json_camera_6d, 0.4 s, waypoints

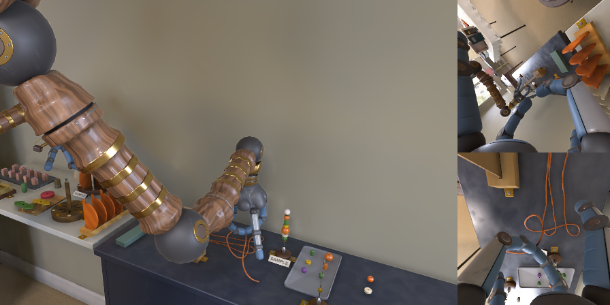R 50 258 1185, -4 94 33, 95 -7 31, 0, tips 0 -7 163, 115 0 177, 0 8 163, -124 0 174. L -465 38 1241, 61 76 -21, -64 63 44, 18, tips 0 19 163, 146 0 157, 0 -19 163, -146 0 158. Base. Camera 746, 3 -94 -35
{"right": {"position": [0.050, 0.258, 1.185], "rotation": [-0.320, -0.329, 0.888, 0.947, -0.072, 0.314], "gripper": 0.000, "thumb": [0.000, -0.007, 0.163], "index": [0.115, 0.000, 0.177], "middle": [0.000, 0.008, 0.163], "ring": [-0.124, 0.000, 0.174]}, "left": {"position": [-0.465, 0.038, 1.241], "rotation": [-0.464, 0.134, -0.876, -0.641, 0.632, 0.436], "gripper": 0.018, "thumb": [0.000, 0.019, 0.163], "index": [0.146, 0.000, 0.157], "middle": [0.000, -0.019, 0.163], "ring": [-0.146, 0.000, 0.158]}, "base": [0.000, 0.000, 0.000]}

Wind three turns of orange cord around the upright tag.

{"right": {"position": [0.027, 0.287, 1.269], "rotation": [-0.322, -0.337, 0.885, 0.946, -0.082, 0.314], "gripper": 0.000, "thumb": [0.000, -0.001, 0.159], "index": [0.116, 0.000, 0.177], "middle": [0.000, 0.000, 0.157], "ring": [-0.129, 0.000, 0.171]}, "left": {"position": [-0.465, 0.038, 1.241], "rotation": [-0.464, 0.134, -0.876, -0.640, 0.632, 0.436], "gripper": 0.018, "thumb": [0.000, 0.019, 0.163], "index": [0.146, 0.000, 0.157], "middle": [0.000, -0.019, 0.163], "ring": [-0.147, 0.000, 0.157]}, "base": [0.000, 0.000, 0.001]}
